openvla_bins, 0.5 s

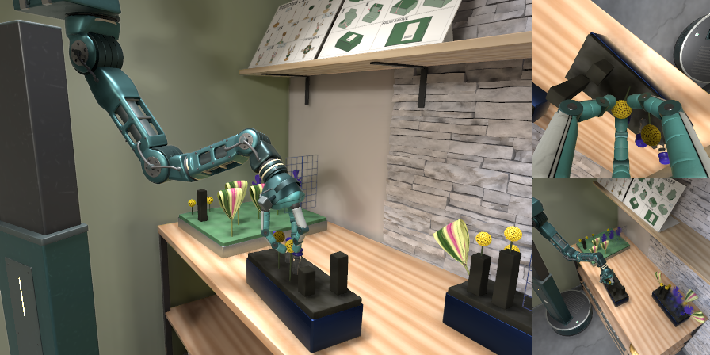R 54 150 807, 18 97 13, -58 0 81, 20, tips 0 -17 151, 15 9 151, -17 10 151. Base. Camera 489, 1 -98 -21

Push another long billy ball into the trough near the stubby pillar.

128 115 126 128 128 128 47 128 121 129 135 134 130 122 133 130 128 128 128
